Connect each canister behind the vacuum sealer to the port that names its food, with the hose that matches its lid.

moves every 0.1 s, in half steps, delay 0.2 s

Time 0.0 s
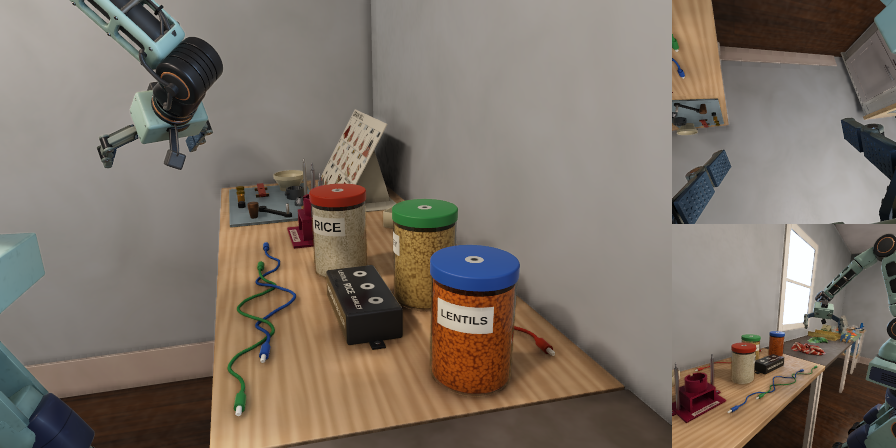C518 R417539482450552570420503440138e386446425

hold
B501501500
B503504501
B506509503
B509514504
B513517505
B516521506
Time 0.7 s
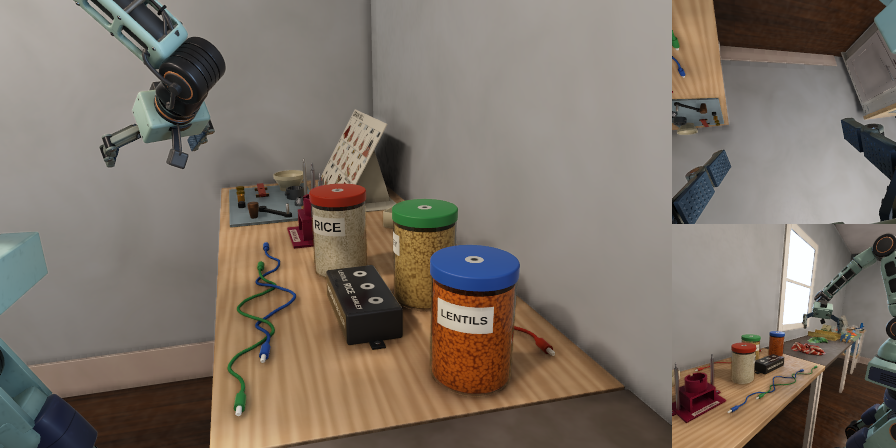C518 R418539485450552569420503440138e388446429

B518525508
B519528509
B521531509
B523533509
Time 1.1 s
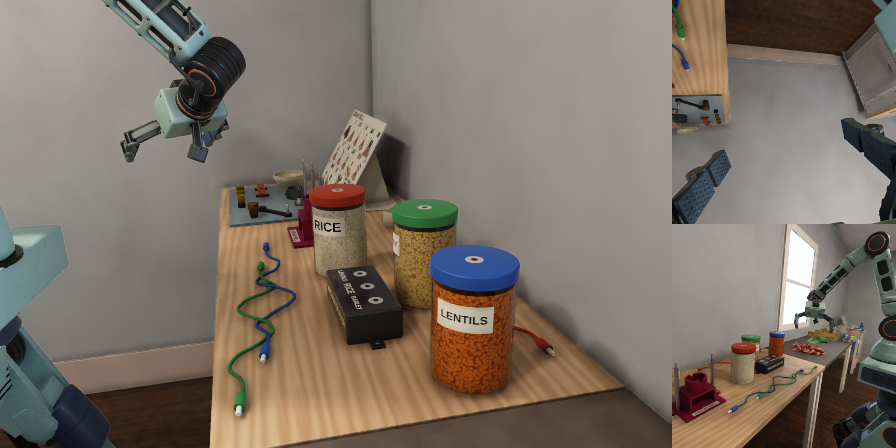C518 R423539497448552568422503438138e395446441

B525535510
B526536511
B527537511
B527538512
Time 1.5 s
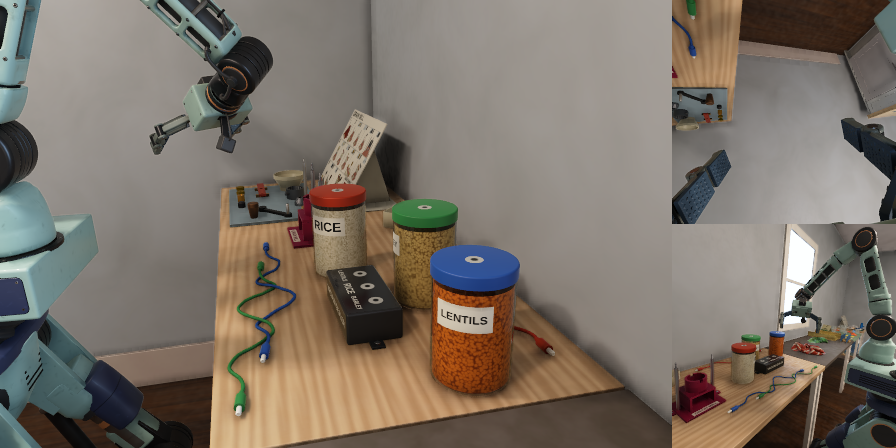C518 R430539515446552567423503436138e404446458

B527538512
B526537511
B526536510
B524534510
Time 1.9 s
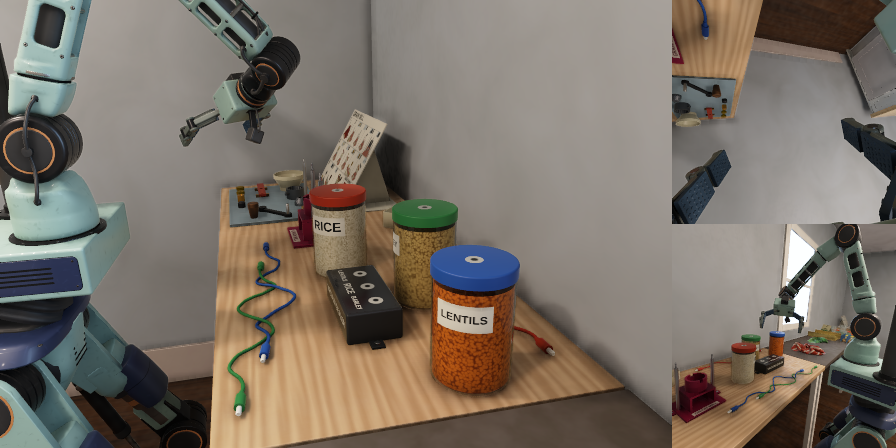C518 R438539535444552565426503433138e414446477

B523533510
B521531509
B519527508
B517523507
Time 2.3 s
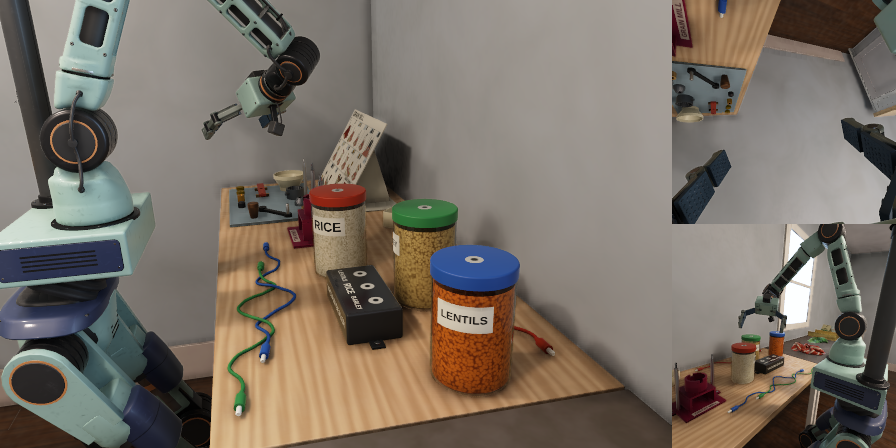C518 R444539553442552563428503431138e422446494

B515520506
B512516505
B509512504
B505508503
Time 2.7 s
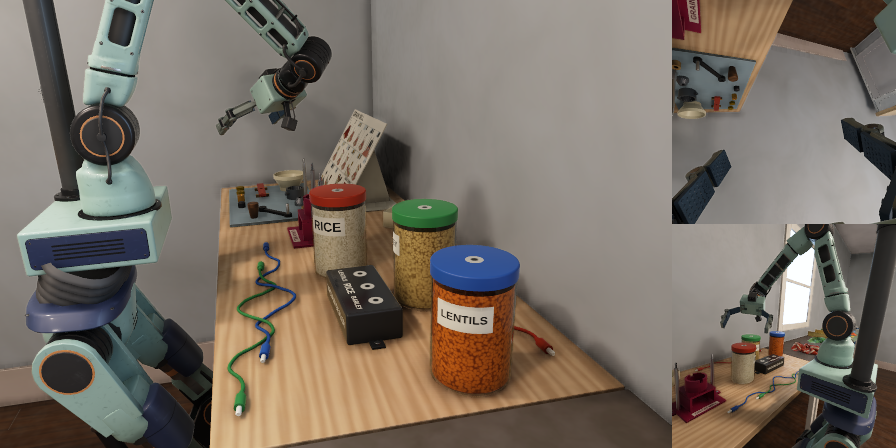C518 R448539565441552562429503429138e426446505

hold
hold
hold
hold
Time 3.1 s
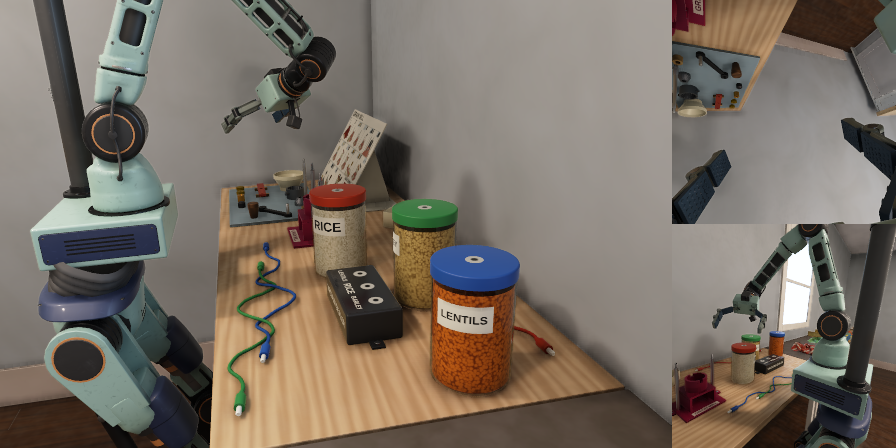C518 R448539569440552561430503429138e427446507

hold
R508500491500496496460
R518502478501490487460
R535506458500482477460
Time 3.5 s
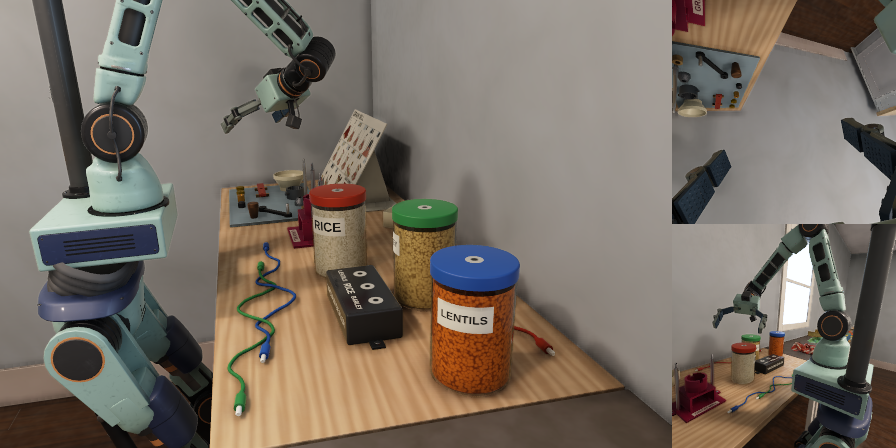C518 R448539568440552561430503429138e427446507

R548508440500476472460
R556510426500474469460
R557512417500472469460
R557512413499470471460
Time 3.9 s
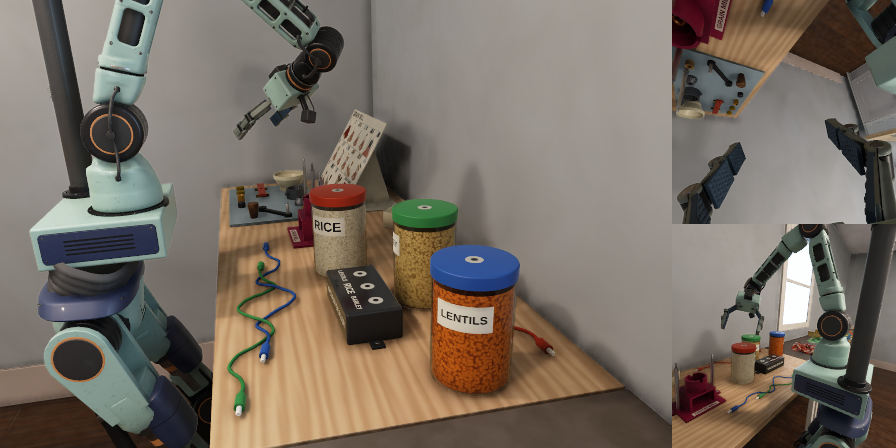C518 R457540558442562553443515419094e429446506

R558512411499470471466
R558514411499468471500
R558516411498466473500
R559518414497466475500
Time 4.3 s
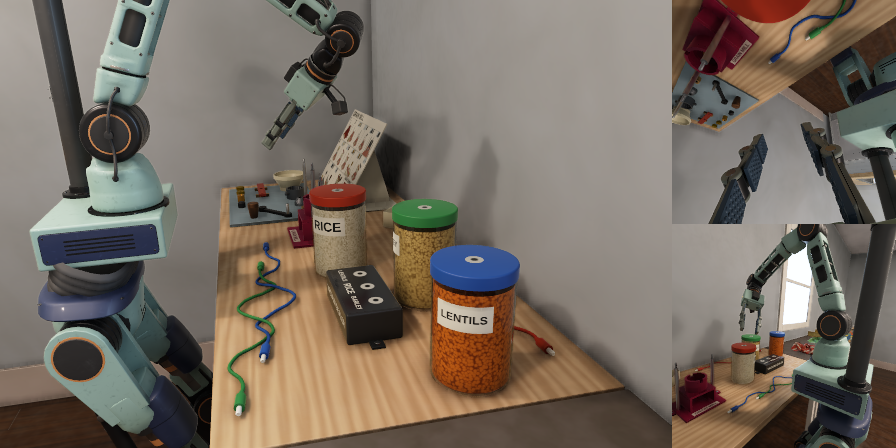C518 R470542539447575540467525409038e432447503

R559520414497466475500
R558520416496466476500
R561522418493464477500
R564526417493464477500
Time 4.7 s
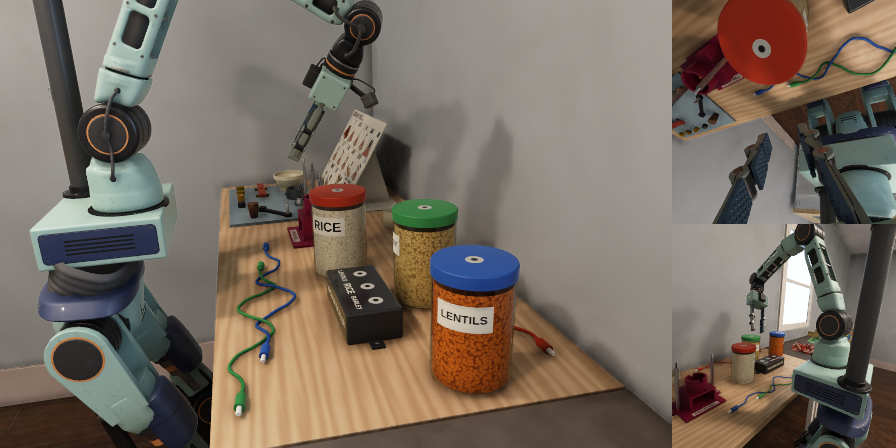C518 R482546519454585526496527404038e437450501

R565526420494464480500
R566526421492462481500
R567530424491462483500
R570532426491462483500
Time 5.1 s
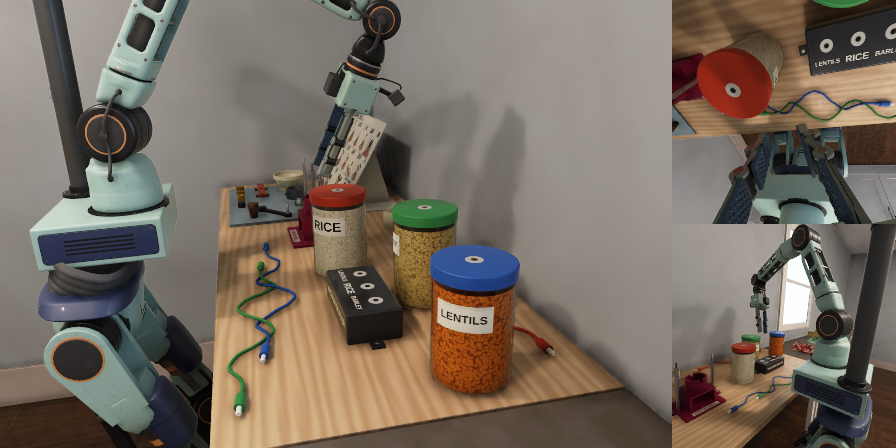C518 R497551501462592510526521406038e444453499

R572534427490460485500
R573536429489460487500
R575538433489462487500
R576540436487462487500
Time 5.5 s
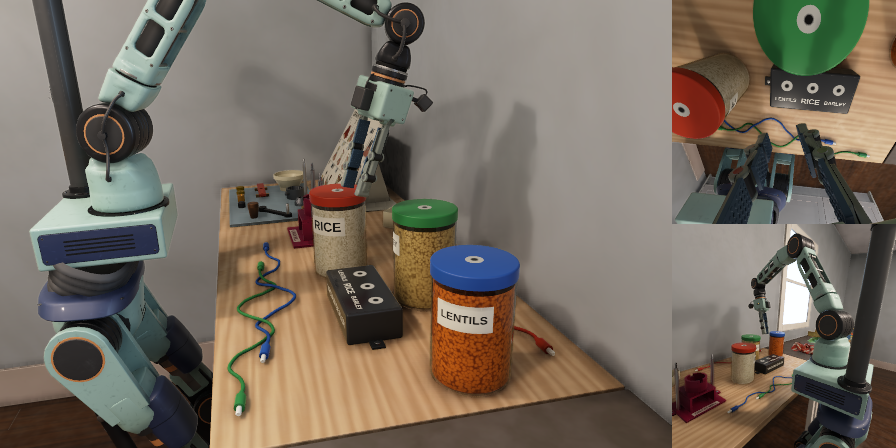C518 R512558484472596494554511417038e453459497

R579542438486460489500
R581544444485460491500
R581546446486460492500
R583550452485460493500
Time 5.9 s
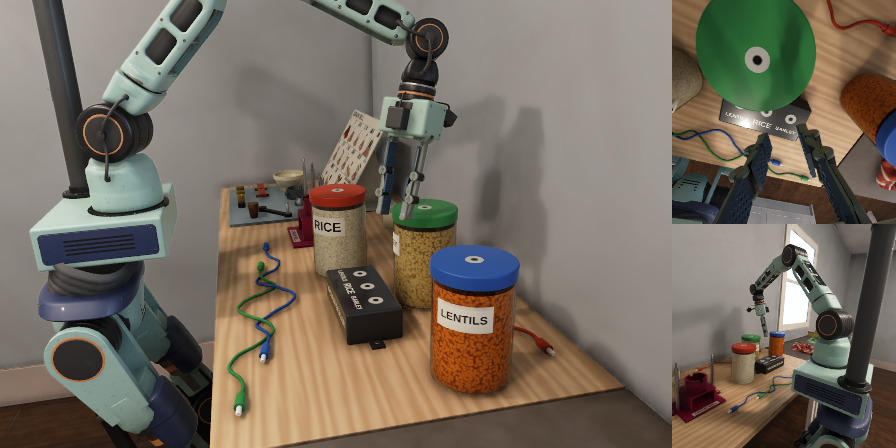C518 R529566470482596478577499436038e462468495

R583552454483460494500
R586554458481462496500
R585556463481462496500
R585560467480462498500
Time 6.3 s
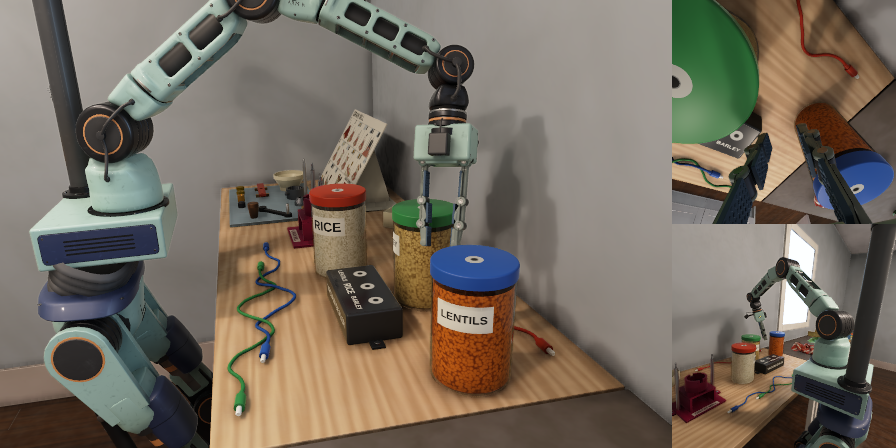C518 R547576459494593463592491462038e472481494

R586562470479462499500
R584566476478462498500
R580566480477464500500
R568564487478466501500
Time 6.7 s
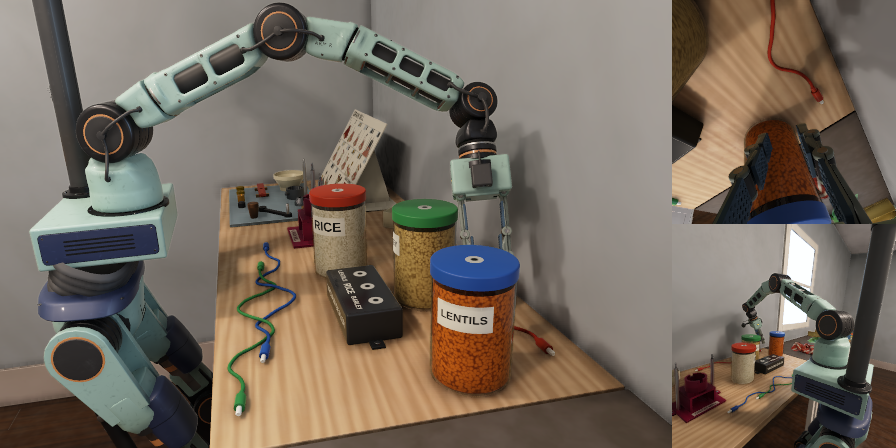C518 R565589451505586450599489490038e482499495

R555558491480470502500
R535540496486478501500
R519526500494488499500
R509512501
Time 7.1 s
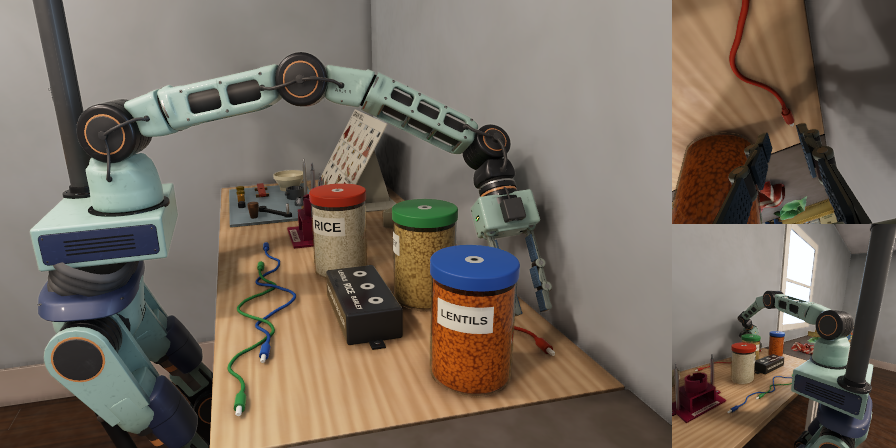C518 R578601447515578439599492515038e486516498

hold
hold
hold
R500506496500500500491
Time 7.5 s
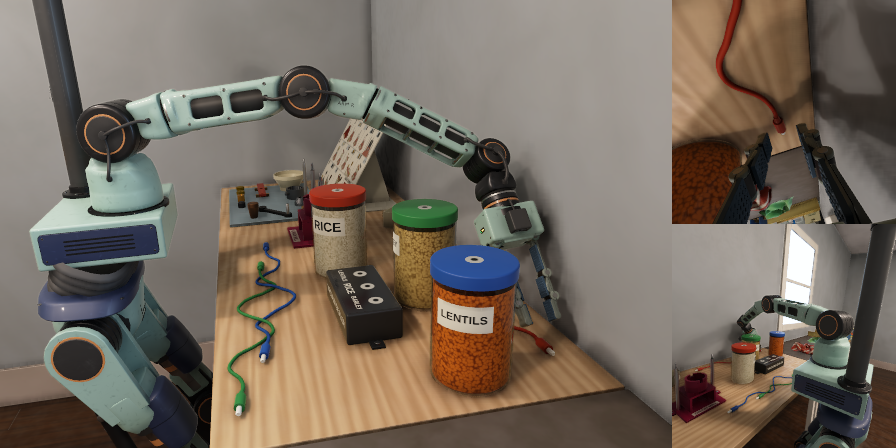C518 R580603447518577439598491518038e486517498

R499512490
R499520486502498501500
R499522483
R500524484503500499500
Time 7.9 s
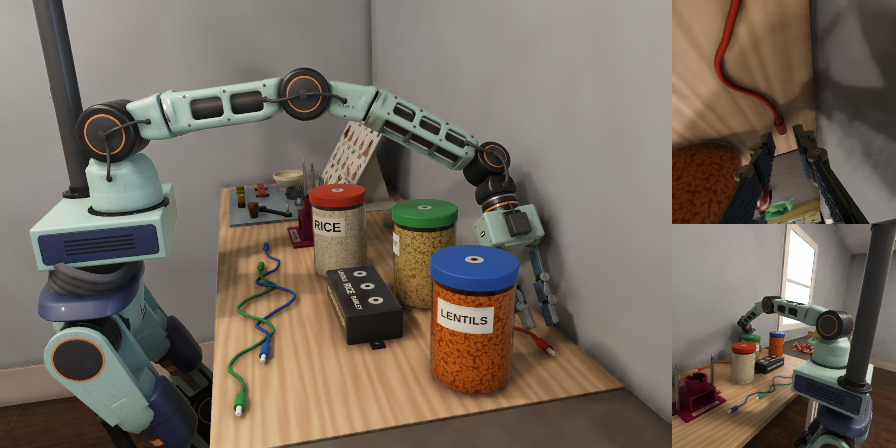C518 R580606445518577439598492519029e487519496

R502522489
R501518494
R500510496
R499504497
